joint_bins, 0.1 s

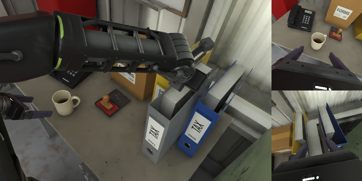R joints -60 34 -120 113 45 33 144, 431 -579 1037, 44 -43 -79, -70 -71 0, 72. L joints -7 32 14 134 28 -21 125, 491 -34 825, 53 -40 -75, -60 -80 0, 106. Torso joints 503. Camera 11 -371 1486, 65 -6 -75, -3 -100 5

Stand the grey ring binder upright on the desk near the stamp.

109 138 110 144 131 130 123 144 128 128 128 128 128 128 128 247 128
